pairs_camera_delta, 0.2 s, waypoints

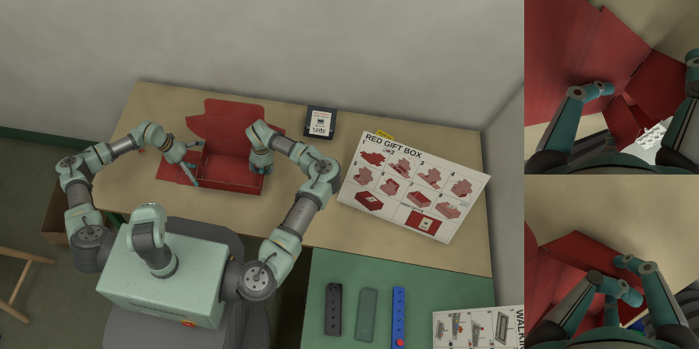R 4 -18 1539, 5 48 87, -16 87 -47, 21, tips 0 32 97, 8 6 146, -12 5 148. L -263 -33 1598, 55 48 69, 54 -83 14, 129, tips 0 103 134, 4 -1 143, -94 -58 129. Base. Camera 2163, 0 -48 -88

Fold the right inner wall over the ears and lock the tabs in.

R: position x=-2 y=+6 z=+14 rotation rx=-0.1 ry=+0.1 rz=-0.2 grip=-14 thumb thumb_x=+0 thumb_y=-1 thumb_z=+2 index index_x=-8 index_y=-8 index_z=-4 middle middle_x=+8 middle_y=-3 middle_z=-4 | L: position x=+2 y=+5 z=+7 rotation rx=+0.4 ry=+0.0 rz=+0.2 grip=+3 thumb thumb_x=+0 thumb_y=-2 thumb_z=+2 index index_x=+14 index_y=-8 index_z=+6 middle middle_x=+5 middle_y=+7 middle_z=+7 | base forward=+0 left=+0 turn_left=+0.0
